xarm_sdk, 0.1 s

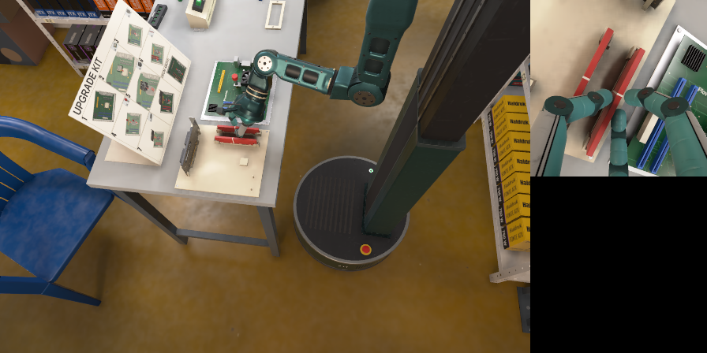R 423 30 34, 42 2 -91, 3 -100 0, 17, tips 0 -17 153, 14 8 153, -14 8 153. Base. Camera 158 593 968, 15 -39 -91, -98 -18 -9
arm.set_servo_cartesian([422.9, 30.1, 33.9, -179.8, -24.8, 1.6])
arm.set_gripper_position(98)
arm.move_thumb(0.0, -17.2, 152.7)
arm.move_index(14.4, 8.3, 152.9)
arm.move_middle(-14.3, 8.3, 152.8)
base.move(0.0, 0.0, 0.0)

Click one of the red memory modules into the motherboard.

arm.set_servo_cartesian([422.9, 30.0, 32.0, -179.8, -24.8, 1.7])
arm.set_gripper_position(42)
arm.move_thumb(0.0, -12.3, 152.7)
arm.move_index(9.5, 5.4, 152.9)
arm.move_middle(-9.5, 5.4, 152.8)
